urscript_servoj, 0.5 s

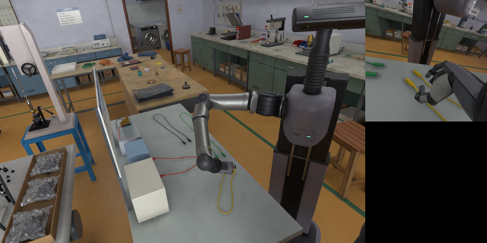R joints 104 75 45 108 121 91 95, 245 -286 872, -48 -30 -83, -50 86 -2, 14, tips 14 21 91, 14 58 92, 6 37 62, -8 34 55. Torso joints 791. Base. Camera 990 38 1606, -70 -51 -49, -54 84 -10
servoj([1.8210, 1.3154, 0.7822, 1.8902, 2.1065, 1.5806, 1.6551])
rq_move(211)
set_thumb([0.014, 0.021, 0.091])
set_index([0.014, 0.058, 0.092])
set_middle([0.006, 0.037, 0.062])
set_ring([-0.008, 0.034, 0.055])
set_torso([0.791])
set_base([0.000, 0.000, 0.0000])

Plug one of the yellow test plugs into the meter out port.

servoj([1.8113, 1.4111, 0.7618, 1.8662, 2.1624, 1.5147, 1.7102])
rq_move(212)
set_thumb([0.014, 0.020, 0.090])
set_middle([0.006, 0.036, 0.062])
set_base([0.000, 0.000, -0.0001])
